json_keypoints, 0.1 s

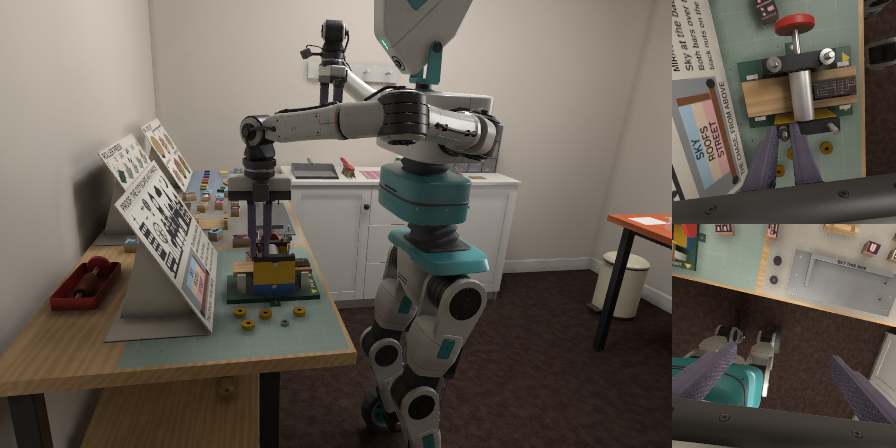R 261 -216 1196, 0 0 -100, 0 -100 0, 128. L 530 199 960, 0 0 -100, -100 7 0, 17. Base. Camera 655 1122 1327, -29 -91 -31, -96 29 5
{"right": {"points": [261.3, -216.4, 1316.4, 261.6, -142.2, 1196.5, 261.3, -290.2, 1196.3]}, "left": {"points": [529.7, 198.2, 1080.3, 511.4, 200.0, 960.3, 547.9, 197.3, 960.3]}, "base": [0.0, 0.0, 0.000]}

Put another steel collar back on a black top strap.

{"right": {"points": [261.6, -216.3, 1316.4, 261.8, -142.1, 1196.5, 261.5, -290.1, 1196.3]}, "left": {"points": [529.6, 198.3, 1079.3, 502.9, 200.6, 959.3, 556.4, 196.7, 959.3]}}
